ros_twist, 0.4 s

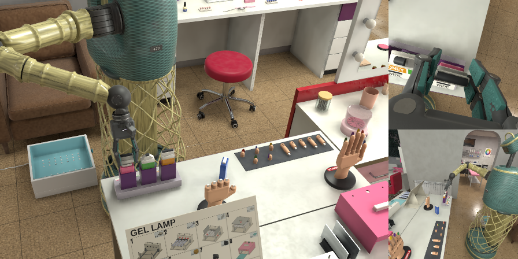R 671 -342 186, 36 -7 -93, -18 -98 0, 49. Camera 1765 -725 1258, -66 40 -63, 49 87 5

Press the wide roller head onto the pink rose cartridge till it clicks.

twist: {linear: {x: 0.009, y: -0.003, z: -0.018}, angular: {x: 0.00, y: 0.00, z: 0.00}}
gripper: {position: 0.039}
